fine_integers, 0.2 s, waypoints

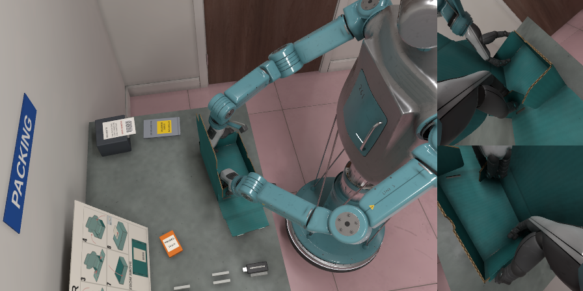R 533 -126 41, -40 -34 -85, 79 34 -51, 77, tips 7 -3 123, 21 86 126, 7 92 124. L 551 64 27, 20 4 -98, -35 93 -3, 0, tips 16 -42 122, 18 -54 125, 4 -52 123. Base. Camera 647 650 1211, -7 -55 -84, -99 16 -2
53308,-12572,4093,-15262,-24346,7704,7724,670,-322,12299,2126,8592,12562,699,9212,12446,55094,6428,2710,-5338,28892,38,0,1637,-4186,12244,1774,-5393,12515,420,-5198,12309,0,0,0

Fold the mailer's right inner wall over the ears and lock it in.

53120,-12954,3521,-14124,-25092,8318,5768,1470,1290,12493,2126,8292,12562,369,8896,12472,54842,6755,1110,-5320,29040,278,51,1773,-6188,11356,1943,-3804,11839,488,-4669,12067,6,15,2
